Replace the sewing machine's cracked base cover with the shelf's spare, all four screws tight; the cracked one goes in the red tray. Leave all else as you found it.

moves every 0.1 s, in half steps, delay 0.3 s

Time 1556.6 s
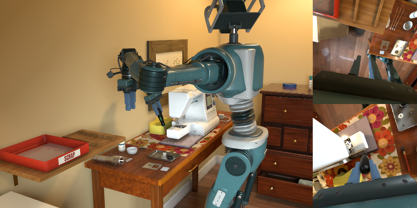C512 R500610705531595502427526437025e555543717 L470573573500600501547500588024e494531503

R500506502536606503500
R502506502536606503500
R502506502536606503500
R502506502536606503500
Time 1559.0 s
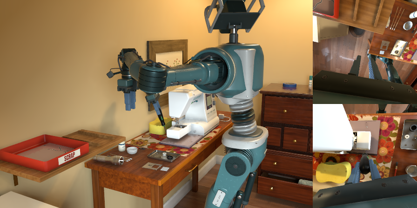C512 R500609706531595503489506401025e555543717 L470573573500600501547500588024e494531503

R498500500466396497500
R498500502464396497500
R500500502464396497500
R500500500466396497500
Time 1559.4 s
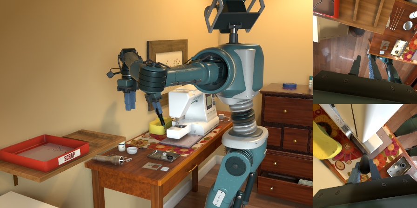C512 R500609706532595503569479431025e555544717 L470573573500600501547500588024e494531503

R498500500466396497500
R498500498464396497500
R498500498464396497500
R498500498464396497500
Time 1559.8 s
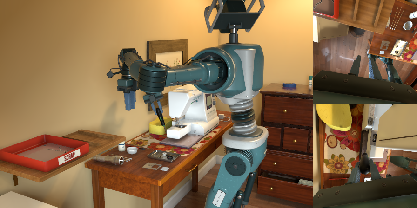C512 R499610706532595503595468507025e555544717 L470573573500600501547500588024e494531503

R498500500466396497500
R500500498466396497500
R500500498468404497500
R500504498480440498500
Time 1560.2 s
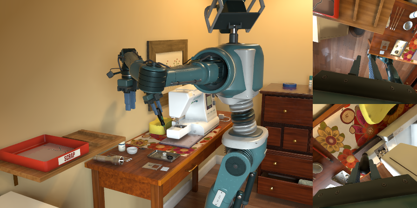C512 R499610706532595502559479578025e554544716 L470573573500600501547500588024e494531503

R502508500492478499500
R502506500498496500500
hold
hold
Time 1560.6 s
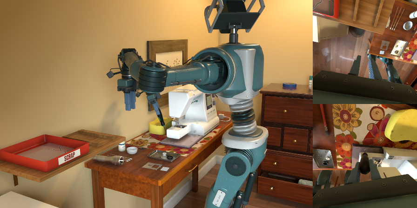C512 R499610706532595503507495600025e554544716 L470573573500600501547500588024e494531503

R502504502514544501500
R502504502530588503500
R502504502536604503500
R502504502536606503500
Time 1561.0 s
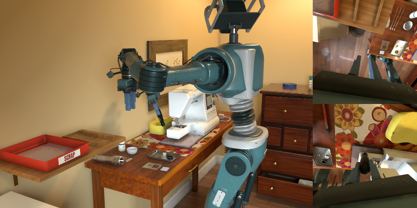C512 R499610706532595502510494599025e554544716 L470573573500600501547500588024e494531503

R502504504536606503500e502496502
R502504504536606503500
R504504502536606503500
R504504502536604503500
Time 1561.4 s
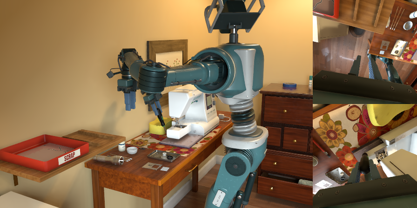C512 R499610706532595503575473560025e554544716 L470573573500600501547500588024e494531503

R504504502536604503500
R504504502536606503500
R504504500536606503500
R504504500536604503500
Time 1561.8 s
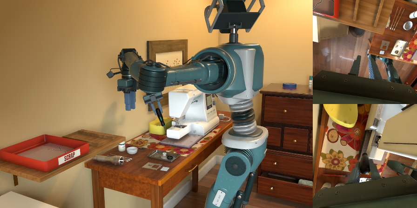C512 R499610706532595502593469482025e555544716 L470573573500600501547500588024e494531503

R502504500536604503500
R502504500536606503500
R502506500536606503500
R502506500536604503500
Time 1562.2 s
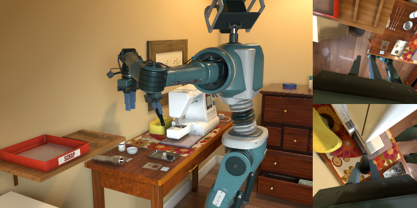C512 R500610706531595503551485415025e555544717 L470573573500600501547500588024e494531503

R502504500534604503500
R502506500534604503500e500494502
R502506500536604503500
R502506500536604503500
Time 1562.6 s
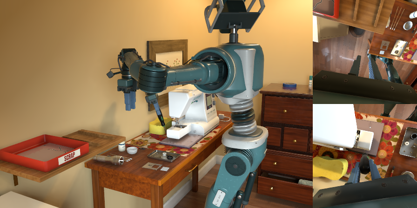C512 R500610706532595503475511404025e555544717 L470573573500600501547500588024e494531503

R502506500536604503500
R500506502534606503500
R500506502534606503500
R500506502536604503500
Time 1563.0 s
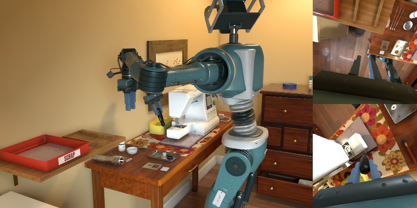C512 R500610705531595503416529454025e555543717 L470573573500600501547499588024e494531503

R500506500536604503500
R502506502536604503500
R502506502534604503500
R500506504532596503500
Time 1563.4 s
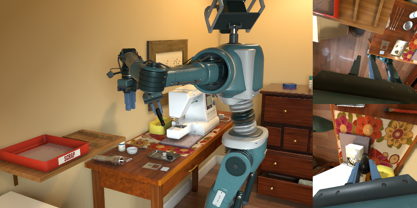C512 R499610705531595503411529535025e554543716 L470573573500600501547500588024e494531503

R500502502520560500500
R502498502506516499500
R502496500486460499500
R502498500472418497500
